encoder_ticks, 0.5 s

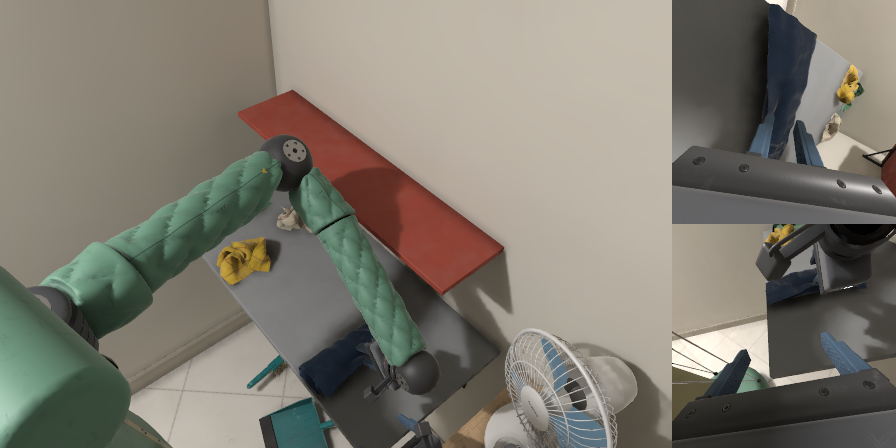R joints 50 54 -83 123 -83 32 -49, 536 -37 73, -5 85 -53, 100 6 0, 99. L joints 90 22 -122 109 81 -106 93, 618 139 73, -4 73 -68, -4 68 73, 28. Torso joints 752. Base. Camera 208 -330 1164, 39 57 -72, 82 -57 0
2622,2666,1101,3445,1103,2410,1490,99,3071,2297,654,3287,2966,838,3111,28,752,0,0,2048

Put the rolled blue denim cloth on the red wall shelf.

2622,2666,1101,3445,1102,2410,1490,99,3072,2297,656,3287,2967,838,3107,28,752,0,0,2048
